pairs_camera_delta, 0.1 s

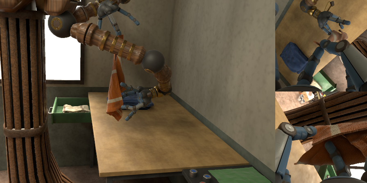R -89 71 1503, -92 31 -26, -40 -60 69, 34, tips 0 -27 179, 143 0 160, 0 27 179, -146 0 158. L -105 -330 1438, 44 87 23, 11 20 -97, 0, tips 0 10 180, 116 0 177, -6 -9 180, -115 0 177. Base. Camera 1484, 7 -96 -26

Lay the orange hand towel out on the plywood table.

R: position x=-3 y=+1 z=-1 grip=-7 thumb thumb_x=+0 thumb_y=+4 thumb_z=+0 index index_x=+3 index_y=+0 index_z=-3 middle middle_x=+0 middle_y=-4 middle_z=+0 ring ring_x=-1 ring_y=+0 ring_z=+0 | L: position x=+0 y=+0 z=+0 grip=+1 thumb thumb_x=+0 thumb_y=-15 thumb_z=-9 index index_x=+0 index_y=+0 index_z=+0 middle middle_x=+6 middle_y=+21 middle_z=-13 ring ring_x=+0 ring_y=+0 ring_z=+0 | base forward=+0 left=+0 turn_left=+0.0
